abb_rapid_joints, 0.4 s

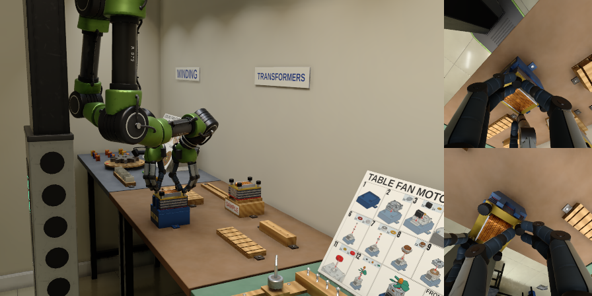R joints -28 -11 103 39 -101 84, 302 -29 950, -4 -4 -100, 64 -77 1, 8, tips 0 -13 145, 12 13 146, -12 11 146. L joints -69 -21 111 -38 -101 -72, 226 34 948, 2 -4 -100, 75 67 -1, 8, tips 0 14 145, 12 -12 146, -12 -11 146. Torso joints 833. Base. Camera -216 -1375 1340, 43 88 -17, 90 -44 2
T_ROB_R: MoveAbsJ [-28.1,-10.6,102.6,38.8,-101.5,84.0], vmax, fine, tool0;
T_ROB_R: g_MoveTo 7.8;
T_ROB_R: Set_thumb [0.0,-12.7,144.8];
T_ROB_R: Set_index [11.5,13.1,145.9];
T_ROB_R: Set_middle [-11.5,11.3,146.3];
T_ROB_L: MoveAbsJ [-68.9,-21.4,111.1,-38.1,-100.6,-71.9], vmax, fine, tool0;
T_ROB_L: g_MoveTo 7.8;
T_ROB_L: Set_thumb [0.0,13.8,145.0];
T_ROB_L: Set_index [11.5,-11.6,146.4];
T_ROB_L: Set_middle [-11.5,-10.5,146.5];
Set_torso [832.6];
Set_base [0.0,0.0,0.0];

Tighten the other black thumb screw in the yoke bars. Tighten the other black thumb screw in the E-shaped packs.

T_ROB_R: MoveAbsJ [-29.5,-20.1,110.5,31.6,-65.6,129.1], vmax, fine, tool0;
T_ROB_R: g_MoveTo 0.0;
T_ROB_R: Set_thumb [0.0,-5.7,142.5];
T_ROB_R: Set_index [11.5,7.0,144.2];
T_ROB_R: Set_middle [-11.5,5.3,144.3];
T_ROB_L: MoveAbsJ [-63.2,-30.6,116.9,-31.7,-60.6,-119.6], vmax, fine, tool0;
T_ROB_L: g_MoveTo 0.0;
T_ROB_L: Set_thumb [0.0,7.0,141.9];
T_ROB_L: Set_index [11.5,-4.9,144.5];
T_ROB_L: Set_middle [-11.5,-4.9,144.7];
Set_base [0.0,0.1,0.0];
